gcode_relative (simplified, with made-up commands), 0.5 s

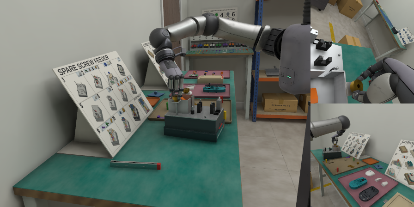R 497 22 141, -1 0 -100, -24 97 0, 8, tips 7 25 103, 14 53 105, 6 38 53, -8 36 47. Base. Camera 614 802 369, -6 -95 -30, -99 8 -6

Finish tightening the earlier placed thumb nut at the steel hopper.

G91 G1 X0.2 Y-0.4 Z-0.1 A-0.4 B-0.1 C-4.7 S0.0
M100 (thumb) 3.0 0.1 -0.3
M100 (index) -0.3 0.3 1.7
